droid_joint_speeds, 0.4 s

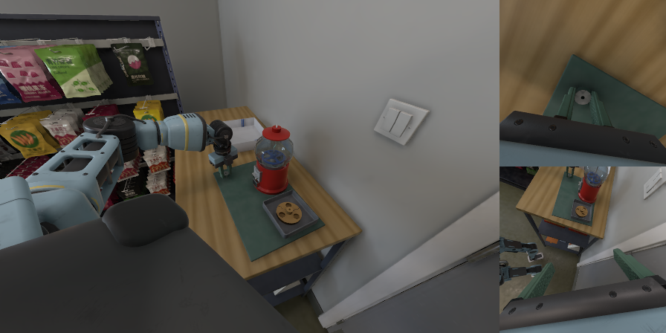R joints 43 131 14 142 -29 42 -50, 310 -193 1215, 38 50 -78, 92 -11 38, 110. L joints 105 64 -99 80 -90 74 96, 518 484 868, 1 0 -100, 98 -18 1, 27. Torso joints 446. Base. Head 39 40. Camera 157 54 1370, 60 48 -64, 63 -78 0

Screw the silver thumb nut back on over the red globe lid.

[0.00, 0.00, 0.00, 0.00, 0.00, 0.00, 0.00, 0.00, 0.24, 0.01, 0.13, 0.10, 0.03, 0.37, 0.32, 1.00, 0.000, 0.000, 0.000, 0.000, 0.00, 0.00]
